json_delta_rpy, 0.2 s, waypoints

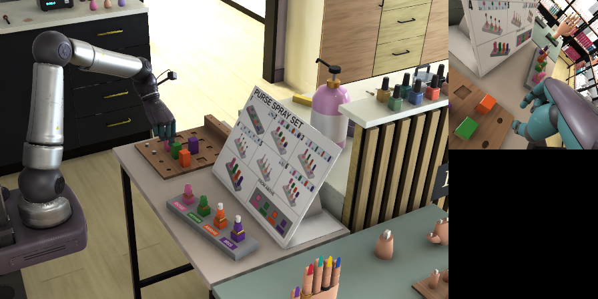R 476 148 122, 1 0 -100, 17 -98 0, 14, tips 15 27 124, 15 67 125, 7 44 74, -10 40 66, -21 39 59. Base. Camera -84 -1344 1033, 39 76 -51, 89 -45 1

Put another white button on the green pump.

{"arm": {"position": {"x": -3.9, "y": 68.2, "z": -11.9}, "rotation": {"roll": 0.1, "pitch": 0.5, "yaw": -27.0}, "thumb": {"thumb_x": 0.2, "thumb_y": 0.2, "thumb_z": 0.0}, "index": {"index_x": -0.1, "index_y": 0.2, "index_z": 0.0}, "middle": {"middle_x": 0.0, "middle_y": -0.1, "middle_z": 0.0}, "ring": {"ring_x": -0.1, "ring_y": 0.2, "ring_z": -0.6}, "little": {"little_x": 0.7, "little_y": 0.0, "little_z": 0.1}}, "base": {"forward": -0.1, "left": 0.1, "turn_left": 0.0}}
